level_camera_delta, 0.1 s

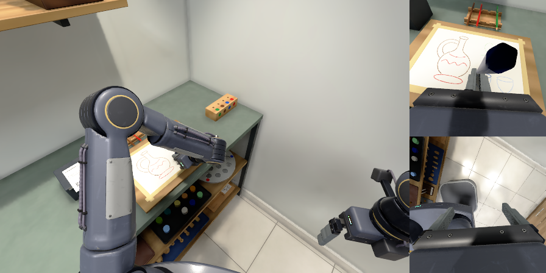R 319 462 127, 0 100 0, 98 0 -20, 110. L -111 586 480, -63 63 45, 57 -1 82, 6. Base. Camera 627, 0 71 71, 100 0 0

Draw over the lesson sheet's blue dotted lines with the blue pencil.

R500500500500500500500 L500503495499499500494 B500500500
